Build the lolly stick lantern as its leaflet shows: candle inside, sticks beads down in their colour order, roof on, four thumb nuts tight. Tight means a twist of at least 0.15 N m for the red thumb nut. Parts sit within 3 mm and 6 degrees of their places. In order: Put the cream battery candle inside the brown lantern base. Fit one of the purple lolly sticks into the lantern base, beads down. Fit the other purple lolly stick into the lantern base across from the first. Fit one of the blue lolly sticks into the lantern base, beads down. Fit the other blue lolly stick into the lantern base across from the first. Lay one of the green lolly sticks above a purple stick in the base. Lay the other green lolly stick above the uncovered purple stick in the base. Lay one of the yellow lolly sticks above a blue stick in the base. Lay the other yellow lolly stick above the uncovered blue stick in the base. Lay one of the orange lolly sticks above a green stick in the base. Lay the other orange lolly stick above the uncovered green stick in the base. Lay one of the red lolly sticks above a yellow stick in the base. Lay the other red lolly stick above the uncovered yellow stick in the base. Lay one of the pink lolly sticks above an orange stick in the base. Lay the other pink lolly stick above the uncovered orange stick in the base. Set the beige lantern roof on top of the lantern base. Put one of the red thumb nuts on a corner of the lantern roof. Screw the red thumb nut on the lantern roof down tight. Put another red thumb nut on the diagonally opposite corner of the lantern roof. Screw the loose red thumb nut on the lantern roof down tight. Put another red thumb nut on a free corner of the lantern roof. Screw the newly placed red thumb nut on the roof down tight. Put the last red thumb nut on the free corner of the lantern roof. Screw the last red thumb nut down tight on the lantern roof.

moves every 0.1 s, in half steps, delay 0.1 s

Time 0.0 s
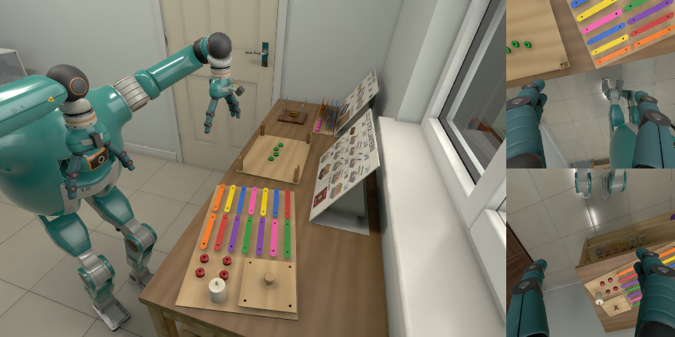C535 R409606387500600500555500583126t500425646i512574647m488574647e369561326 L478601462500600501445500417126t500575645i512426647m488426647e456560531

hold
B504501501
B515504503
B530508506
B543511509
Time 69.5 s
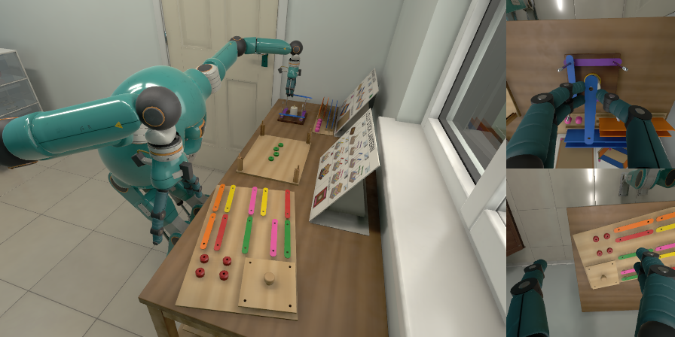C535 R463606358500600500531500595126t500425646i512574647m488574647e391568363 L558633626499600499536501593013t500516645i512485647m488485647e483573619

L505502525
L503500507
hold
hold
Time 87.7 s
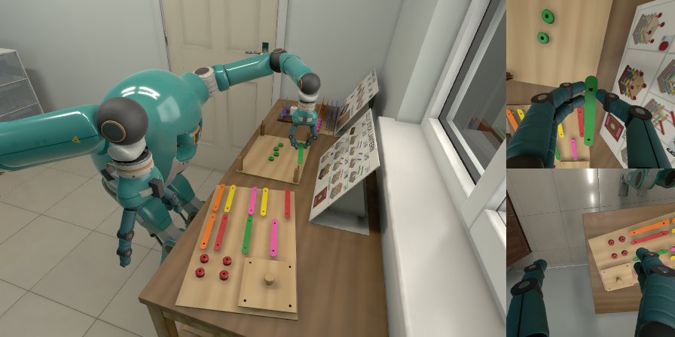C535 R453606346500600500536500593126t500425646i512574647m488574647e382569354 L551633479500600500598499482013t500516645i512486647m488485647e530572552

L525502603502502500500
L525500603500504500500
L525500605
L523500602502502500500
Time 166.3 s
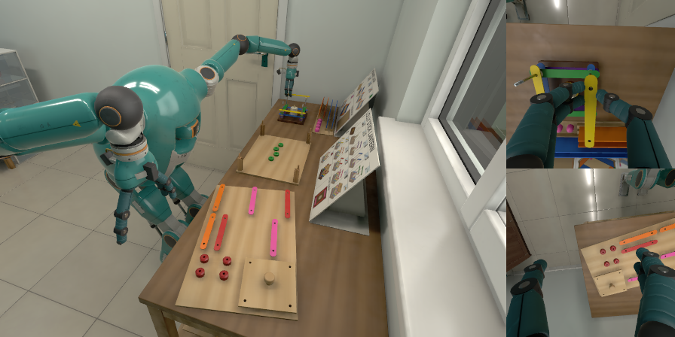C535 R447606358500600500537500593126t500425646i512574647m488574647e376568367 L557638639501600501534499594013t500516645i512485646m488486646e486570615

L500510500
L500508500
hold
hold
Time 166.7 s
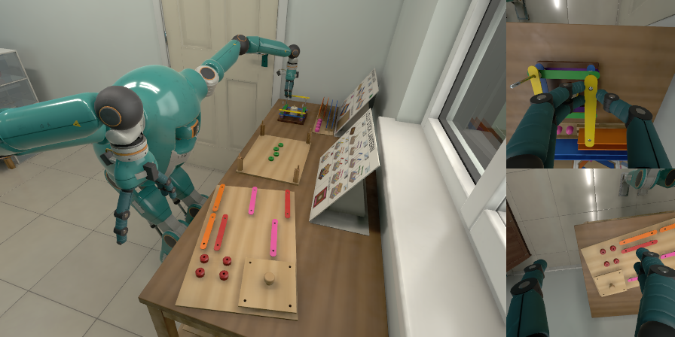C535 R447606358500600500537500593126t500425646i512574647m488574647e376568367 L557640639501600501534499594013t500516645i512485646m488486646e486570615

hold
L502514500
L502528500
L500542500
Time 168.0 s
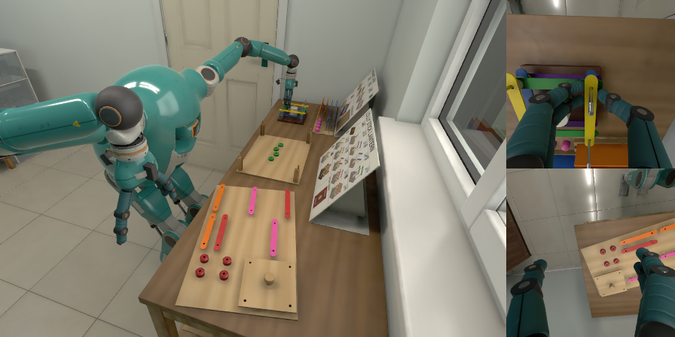C535 R447606358500600500537500593126t500425646i512574647m488574647e376568367 L557652639501600501534499594019t500519645i512483646m488483647e489572615

Li500498500
hold
L500498500i500498501
L500480500
L500458500m500499500
L499430496500502500500t500501500
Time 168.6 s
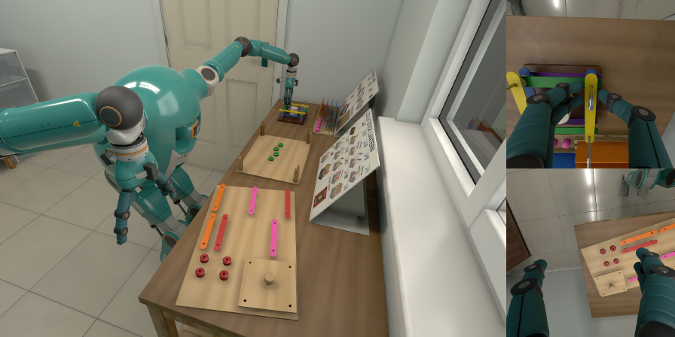C535 R447606358500600500537500593126t500425646i512574647m488574647e376568367 L557649639501600501534499594021t500519645i512480647m488482647e489572615

L498416487
L496436458500506502500
L496466428500512502500
L493486407500518500500
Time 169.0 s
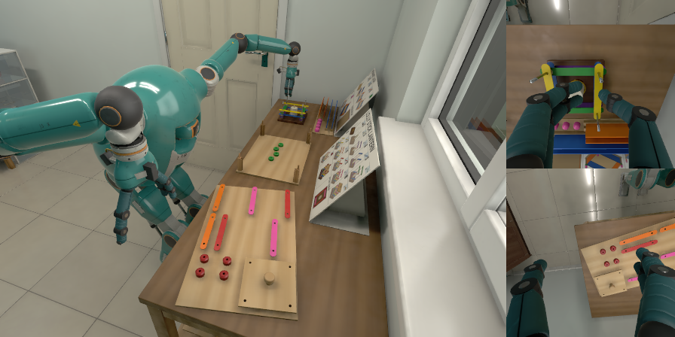C535 R447606358500600500537500593126t500425646i512574647m488574647e376568367 L557635634500600501536499593022t500520645i512480647m488481647e485568616

L491496397498518500500
L490500392498518500500
L488500392500520500500e495502503
L486500393500520502500
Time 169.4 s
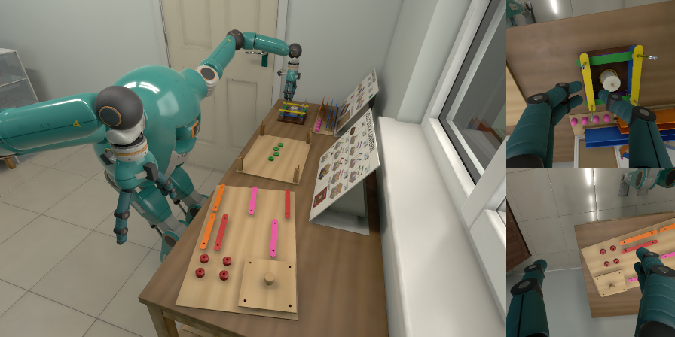C535 R447606358500600500537500593126t500425646i512574647m488574647e376568367 L555634612501600500548499588023t500520645i512480647m488481647e481565616

L486500393498518502500
L482500395498518502500
L480500394500520500500
L478500394500520500500
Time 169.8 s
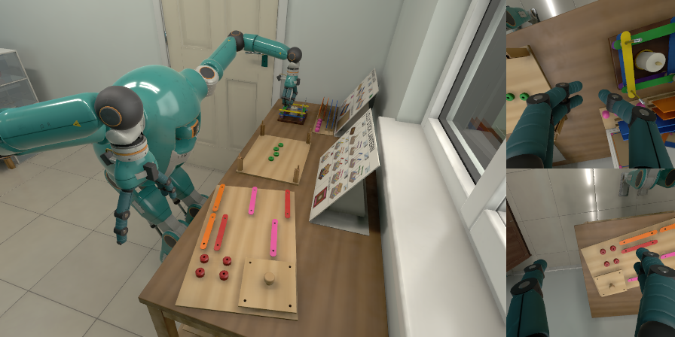C535 R447606358500600500537500593126t500425646i512574647m488574647e376568367 L551633586500600501562499578023t500520645i512480647m488481647e482566616

L475500395498520500500
L473500397498520502500
L471500399500520502500
L467502398500520500500
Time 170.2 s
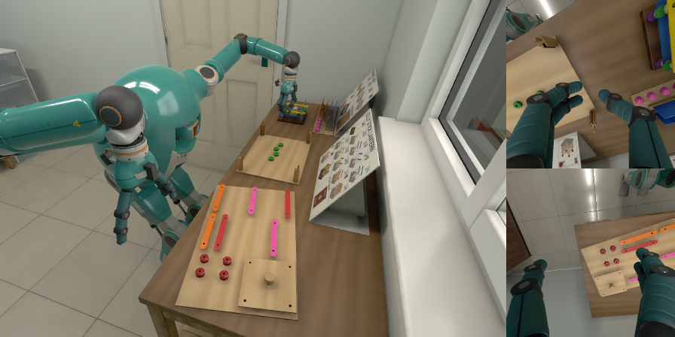C535 R447606358500600500537500593126t500425646i512574647m488574647e376568367 L546633566500600501572499569023t500520645i512480647m488481647e489568614

L465502398498520500500
L464500399498520502500
L462500401500520502500e564524455
L458500400500520500500
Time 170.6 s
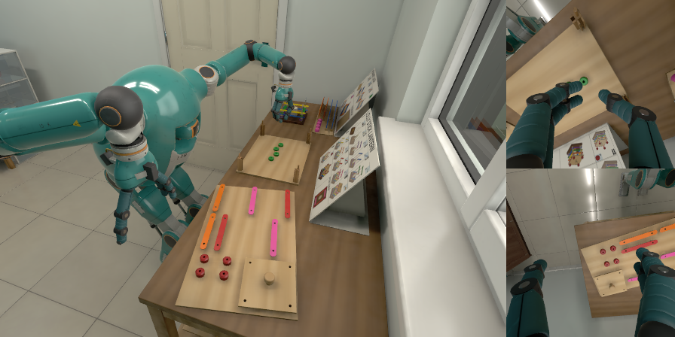C535 R447606358500600500537500593126t500425646i512574647m488574647e376568367 L537634540500600500583500556023t500520645i512480647m488481647e501574608

L456500400500520500500
L453502403500520502500
L451500405500520502500
L449500405498520500500e557518417
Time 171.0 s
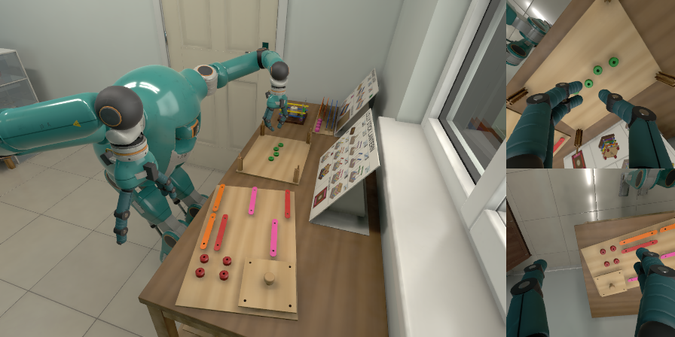C535 R447606358500600500537500593126t500425646i512574647m488574647e376568367 L527634519500600501591500542023t500520645i512480647m488481647e515580594

L447500406498520500500e552512408
L444500408500520500500e546508399
L442502409500520500500
L440500411500518502500
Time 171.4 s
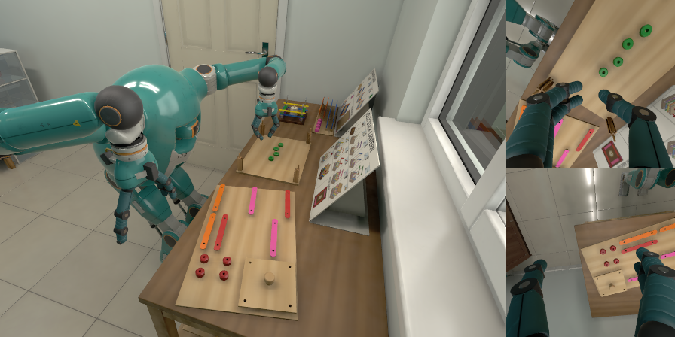C535 R447606358500600500537500593126t500425646i512574647m488574647e376568367 L515634498501600501596499528023t500520645i512480647m488481647e527583574

L437502413500518502500
L437500413498520500500
L439502415498520500500
L439512417500520502500
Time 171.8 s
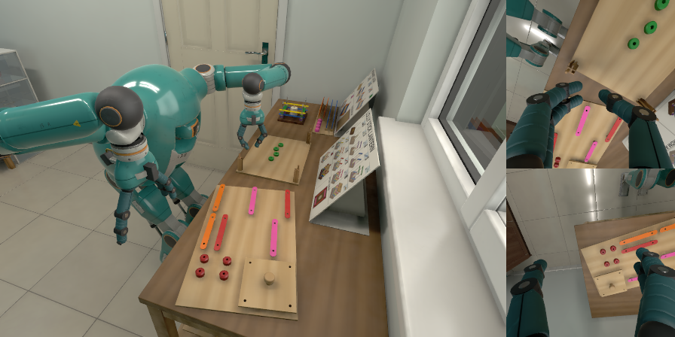C535 R447606358500600500537500593126t500425646i512574647m488574647e376568367 L501634478501600500599499513023t500520645i512480647m488481647e532585548

L438526421500518502500
L439544427498516500500
L439558433498516500500
L441564438500516500500
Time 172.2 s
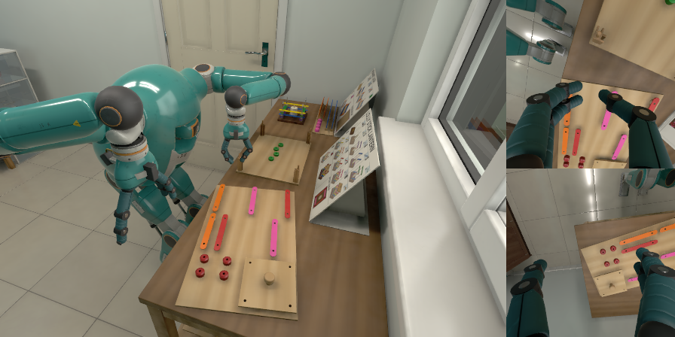C535 R447606358500600500537500593126t500425646i512574647m488574647e376568367 L489640463500600501600500501023t500520645i512480647m488481647e530589525

L444562442500514500500e472530425
L456548455498510500500e476522446
L471532470498508500500e482518466
L485516483e491510484
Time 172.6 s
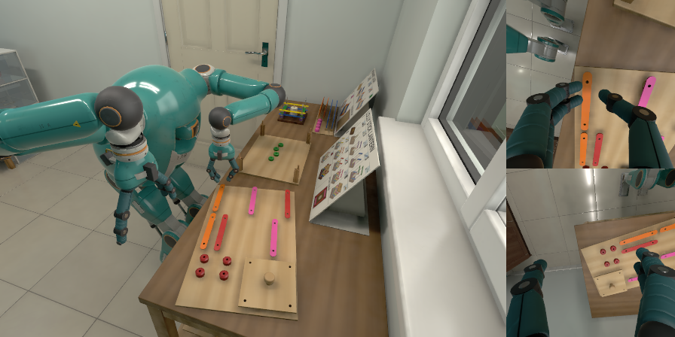C535 R447606358500600500537500593126t500425646i512574647m488574647e376568367 L477652451501600501600500491023t500520645i512480647m488481647e524595509

Le499504496
hold
hold
hold
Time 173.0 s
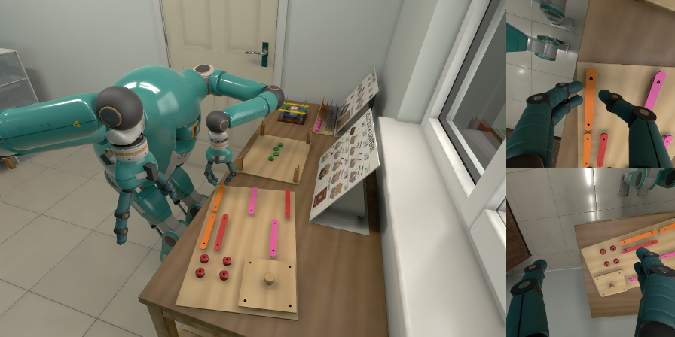C535 R447606358500600500537500593126t500425646i512574647m488574647e376568367 L475655449500600500599500489023t500520645i512480647m488481647e522597507

hold
L502514502
L501528504
L501536504
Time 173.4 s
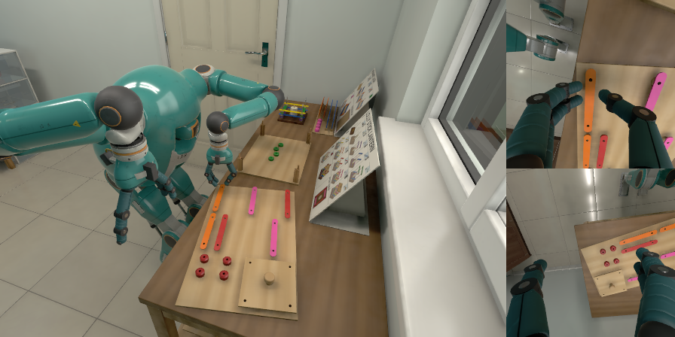C535 R447606358500600500537500593126t500425646i512574647m488574647e376568367 L476657449501600500599500489023t500520645i512480647m488481647e522597507

L500536502t500497501i500505500m500504500
L500526500t500496501i500506500m500505500
L500514500t500495500i500506500m500505500
L500506500t500494500i500506500m500505500
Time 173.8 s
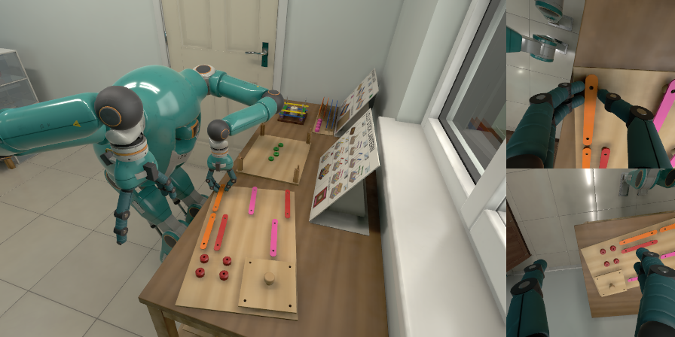C535 R447606358500600500537500593126t500425646i512574647m488574647e376568367 L476663450500600500599500489018t500518646i512483647m488483647e522601508

Lt500498499i500502499m500501499
L500502500t500495498i500504498m500504498
Lt500492496i500506497m500506497
Lt500490496i500507497m500507498
hold
L500496500
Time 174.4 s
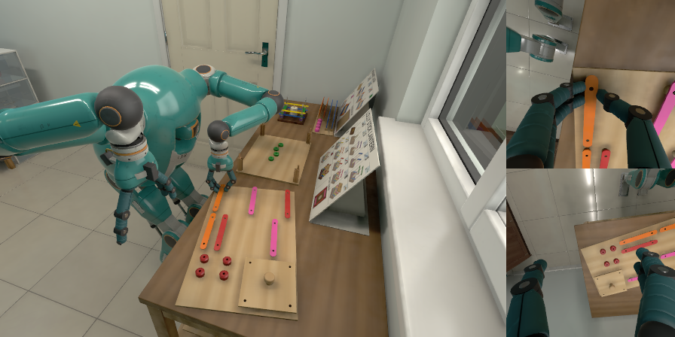C535 R447606358500600500537500593126t500425646i512574647m488574647e376568367 L476663450500600500599500489013t500516645i512486647m488485646e522602508

L500480500
L502458502
L510432510
L522412523500502500500
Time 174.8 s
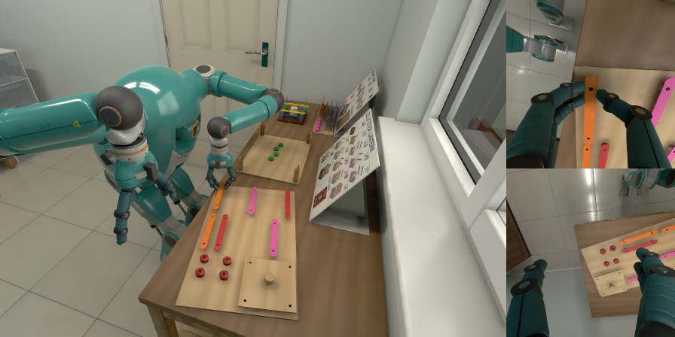C535 R447606358500600500537500593126t500425646i512574647m488574647e376568367 L476659450500600500599500489013t500516645i512486647m488485647e523599508

L540414538
L553424551500502500500
L559436562
L562448569502502500500
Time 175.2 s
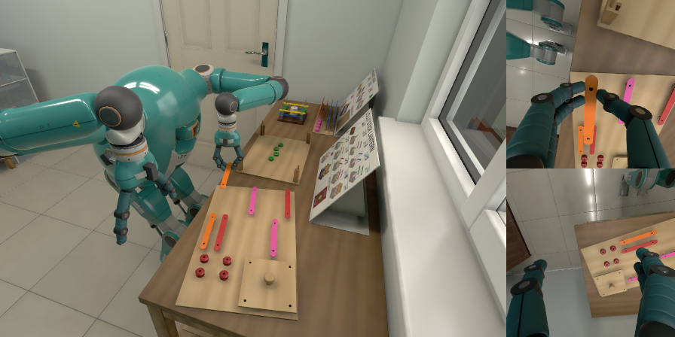C535 R447606358500600500537500593126t500425646i512574647m488574647e376568367 L484641458501600500599499488013t500516645i512486647m488485647e528589518

L563462573502504500500
L566474580
L565486584500502500500
L565496584500504500500e499496614
